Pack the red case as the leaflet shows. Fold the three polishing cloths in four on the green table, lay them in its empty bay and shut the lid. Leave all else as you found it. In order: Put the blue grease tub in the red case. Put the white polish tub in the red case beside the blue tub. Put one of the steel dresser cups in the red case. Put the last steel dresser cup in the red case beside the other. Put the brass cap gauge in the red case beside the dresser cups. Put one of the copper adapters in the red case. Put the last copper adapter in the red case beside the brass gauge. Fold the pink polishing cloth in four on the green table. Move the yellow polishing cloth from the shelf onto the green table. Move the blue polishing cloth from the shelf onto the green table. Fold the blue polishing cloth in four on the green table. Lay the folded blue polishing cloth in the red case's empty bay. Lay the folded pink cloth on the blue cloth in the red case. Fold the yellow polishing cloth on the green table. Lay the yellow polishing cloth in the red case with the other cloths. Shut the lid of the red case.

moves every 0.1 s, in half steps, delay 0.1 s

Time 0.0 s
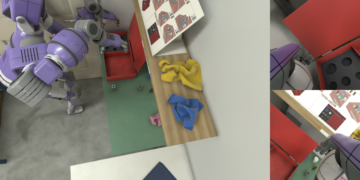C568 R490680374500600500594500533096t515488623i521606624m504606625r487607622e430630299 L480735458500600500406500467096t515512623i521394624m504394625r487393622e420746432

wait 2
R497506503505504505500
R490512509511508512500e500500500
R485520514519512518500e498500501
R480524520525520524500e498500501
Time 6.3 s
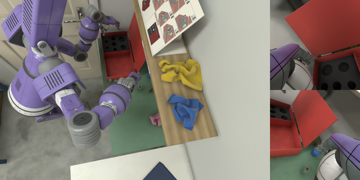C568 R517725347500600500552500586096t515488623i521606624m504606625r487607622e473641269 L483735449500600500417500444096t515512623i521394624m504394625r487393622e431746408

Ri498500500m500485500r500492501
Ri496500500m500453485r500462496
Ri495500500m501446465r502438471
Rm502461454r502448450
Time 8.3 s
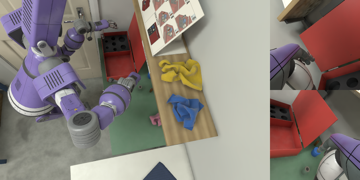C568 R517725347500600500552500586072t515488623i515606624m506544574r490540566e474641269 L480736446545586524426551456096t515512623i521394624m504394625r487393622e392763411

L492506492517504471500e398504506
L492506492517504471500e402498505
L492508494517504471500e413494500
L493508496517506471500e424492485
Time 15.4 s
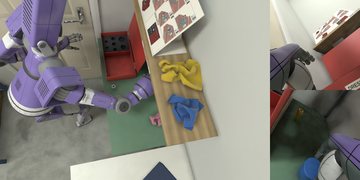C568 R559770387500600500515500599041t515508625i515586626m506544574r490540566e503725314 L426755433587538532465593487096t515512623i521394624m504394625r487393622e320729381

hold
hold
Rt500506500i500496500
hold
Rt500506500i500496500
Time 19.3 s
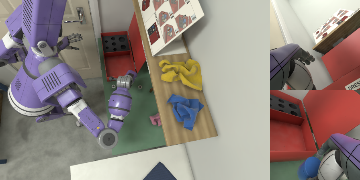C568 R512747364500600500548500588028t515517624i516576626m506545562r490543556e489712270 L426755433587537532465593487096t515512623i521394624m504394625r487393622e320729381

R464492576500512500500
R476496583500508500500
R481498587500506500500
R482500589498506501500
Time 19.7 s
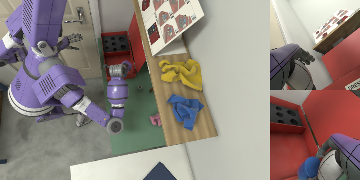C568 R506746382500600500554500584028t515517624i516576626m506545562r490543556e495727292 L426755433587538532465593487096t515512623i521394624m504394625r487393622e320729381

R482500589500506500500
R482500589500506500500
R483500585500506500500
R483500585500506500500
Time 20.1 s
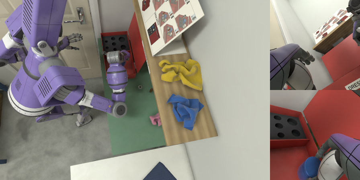C568 R503746401499600499558501582028t515517624i516576626m506545562r490543556e498733315 L426755433587538532465593487096t515512623i521394624m504394625r487393622e320729381

R483500587502506499500
R483498587501504498500
R483498587499506498500
R484500589500506500500
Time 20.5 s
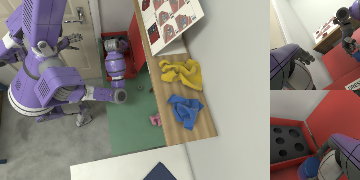C568 R499746422500600499562501579028t515517624i516576626m506545562r490543556e497733335 L426755433587538532465593487096t515512623i521394624m504394625r487393622e320729381

R485502586502506499500
R489502585502506499500e493472568
R496504586502504499500e498458565
R506508587502504499500e489464563
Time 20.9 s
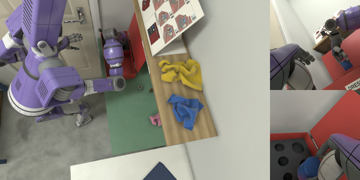C568 R498747439500600499564501577028t515517624i516576626m506545562r490543556e495728351 L426755433587538532465593487096t515512623i521394624m504394625r487393622e320729381

R514512585502504499500e479474563
R517512580502504499500e476476560
R515510566502504499500 L500500500
R510506547
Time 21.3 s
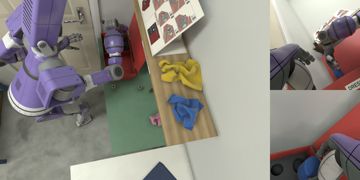C568 R501750457500600499567501574028t515517624i516576626m506545562r490543556e490722365 L426755433587538532465593487096t515512623i521394624m504394625r487393622e320729381

R507504527e496484517
Re505490503
Rt502515498
hold
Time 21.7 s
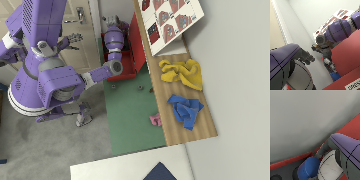C568 R502750459500600499567500574028t516517624i516576626m506545562r490543556e489719367 L426755433587538532465593487096t515512623i521394624m504394625r487393622e320729381

hold
R502506501
R503512503
R503520505502502499500
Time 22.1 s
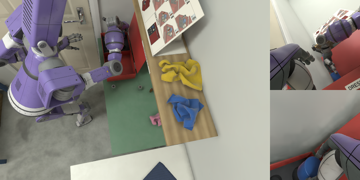C568 R502751459500600500567500574028t516517624i516576626m506545562r490543556e489720367 L426755433587538532465593487096t515512623i521394624m504394625r487393622e320729381

R503526505e501500498
R503530505e505494497
R503528503e503498497
R502524499
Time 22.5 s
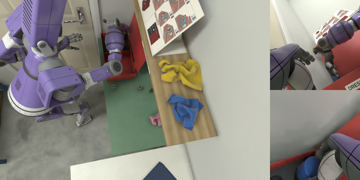C568 R503757461500600500568499574028t516517624i516576626m506545562r490543556e489720367 L426755433587538532465593487096t515512623i521394624m504394625r487393622e320729381

R501514498
R500508500
hold
hold
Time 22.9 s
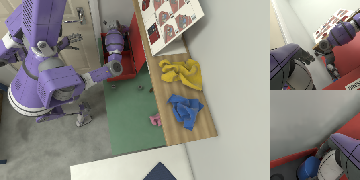C568 R503759460500600501568499574028t516517624i516576626m506545562r490543556e489721367 L426755433587538532465593487096t515512623i521394624m504394625r487393622e320729381

R500498500
hold
R500500500
R500504500
R500506500
R500508500
R500508500
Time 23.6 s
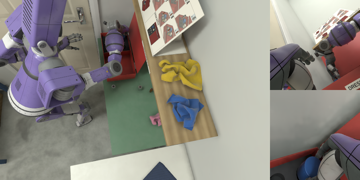C568 R503760461500600501568499574028t516517624i516576626m506545562r490543556e489721367 L426755433587538532465593487096t515512623i521394624m504394625r487393622e320729381

R499508498
R500510500
R500510500
R500508500
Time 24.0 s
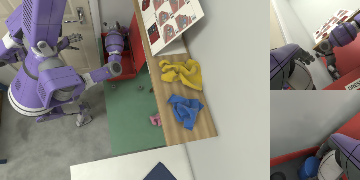C568 R503762460500600500568499574028t516517624i516575626m506545562r490543556e488722366 L426755433587538532465593487096t515512623i521394624m504394625r487393622e320729381

R500508500
R498510501
R500510500
R500508500499500502500
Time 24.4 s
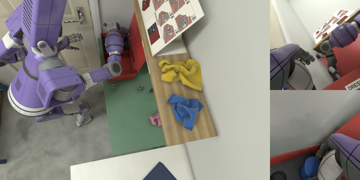C568 R503765460500600500567499574028t516517624i516575626m506545562r490543556e488723366 L426755433587538532465593487096t515512623i521394624m504394625r487393622e320729381

R500508500
R500506500500500500500
R500504500
hold
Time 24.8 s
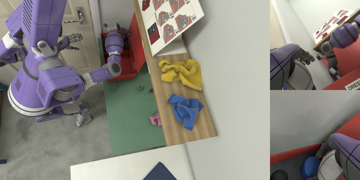C568 R503766460500600500568500574029t516516624i516576626m506545562r490543556e488723366 L426755433587538532465593487096t515512623i521394624m504394625r487393622e320729381

hold
R500502500t500508499i500493499
Rt501500500i500499500
Rt500499500i500501500
Rt500498500i500501500
Rt500498500i500502500
Rt500498500i500503500
Rt500496500i500505500m500499504r500499504
Rt499498500m500499506r500499505
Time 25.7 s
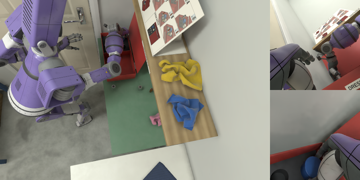C568 R503766460500600500568500574036t516512624i515581626m506544565r490542558e487723366 L426755433587538532465593487096t515512623i521394624m504394625r487393622e320729381

Rm500500506r500499505
Rm500500506r500499505
Rm500500506r500499505
hold
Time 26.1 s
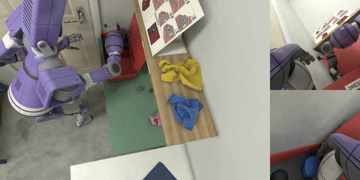C568 R503766460500600500568500574037t515511624i515583626m506544572r490541564e487723366 L426755433587538532465593487096t515512623i521394624m504394625r487393622e320729381

hold
R500490500m500500501
R499480498
R498468494
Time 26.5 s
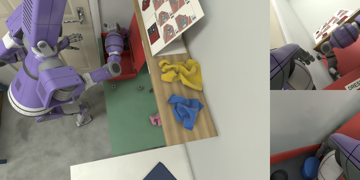C568 R503764460500600500568500574037t515511624i515583626m506544574r490540566e488723366 L426755433587538532465593487096t515512623i521394624m504394625r487393622e320729381

R495462489
R492460471
R489464451500498500500
R486472431500496500500e535508445
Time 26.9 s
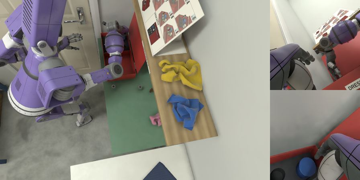C568 R501756454500600501567500574037t515511624i515583626m506544574r490540566e492723362 L426755433587537532465593487096t515512623i521394624m504394625r487393622e320729381

R483476418498496501500
R486484413498496501500
R493486411498496501500
R505492410498496501500
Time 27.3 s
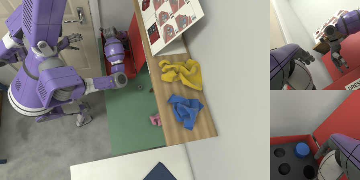C568 R498751434501600501565499576037t515511624i515583626m506544574r490540566e498726346 L426755433587537532465593487096t515512623i521394624m504394625r487393622e320729381

R513496408498496501500
R517502407499496502500e522500410
R520502410499496502500
R522500410
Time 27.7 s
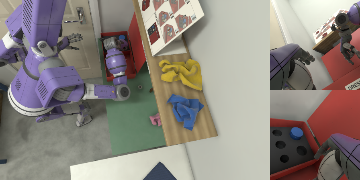C568 R502751414500600501562499578037t515511624i515583626m506544574r490540566e503726327 L426755433587537532465593487096t515512623i521394624m504394625r487393622e320729381

R520502410498498501500
R520500410498496501500
R519500408498496501500
R519500408500496500500
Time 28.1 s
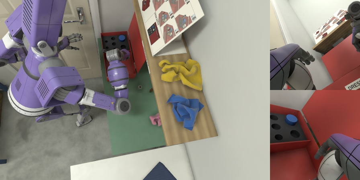C568 R506751394500600500560500580037t515511624i515583626m506544574r490540566e502724305 L426755433587537532465593487096t515512623i521394624m504394625r487393622e320729381

R520502412500496500500e487458394
R522502411
R525500413499496502500
R534504423499492502500
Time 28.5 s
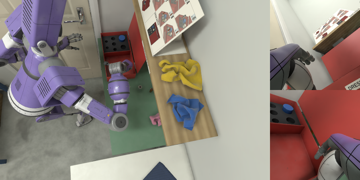C568 R510752378500600500558500581037t515511624i515583626m506544574r490540566e498714283 L426755433587537532465593487096t515512623i521394624m504394625r487393622e320729381

R549506434500490500500
R564510446500488500500
R575514454500486500500
R582514458500486500500
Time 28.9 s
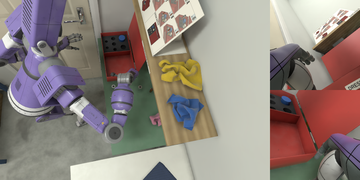C568 R525754364500600500550500587037t515511624i515583626m506544574r490540566e493703271 L426755433587537532465593487096t515512623i521394624m504394625r487393622e320729381

R584512464500486500500
R585510476500488500500
R588510489500492500500
R588510504
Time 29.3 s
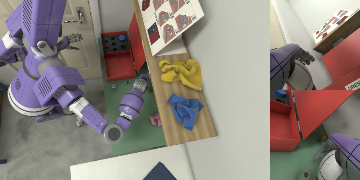C568 R541756359499600500543500590037t515511624i515583626m506544574r490540566e495704273 L426755433587538532465593487096t515512623i521394624m504394625r487393622e320729381

R588508514
R587506519
R590506520e532518568
R587506519
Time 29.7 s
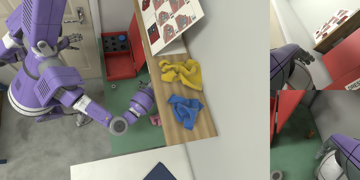C568 R560757362499600500543500590037t515511624i515583626m506544574r490540566e501710286 L426755433587538532465593487096t515512623i521394624m504394625r487393622e320729381

R581504518
R559504513
R539502508
R519502503
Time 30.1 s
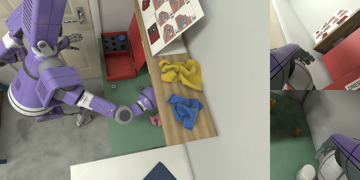C568 R573758365499600500543500590037t515511624i515583626m506544574r490540566e506711299 L426755433587538532465593487096t515512623i521394624m504394625r487393622e320729381

hold
hold
hold
R500506500
